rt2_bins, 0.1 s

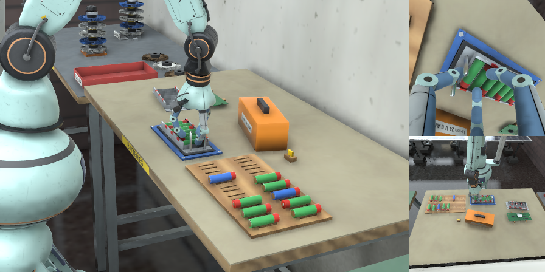R 362 -47 42, 0 15 -99, -2 99 15, 38, tips 0 -30 147, 22 13 146, -22 13 146. Base. Camera -205 -1324 629, 39 83 -39, 91 -42 2

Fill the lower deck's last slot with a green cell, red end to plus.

0 129 128 134 128 128 128 188 128 128 128 128 128 128 128 128 128 128 128 128
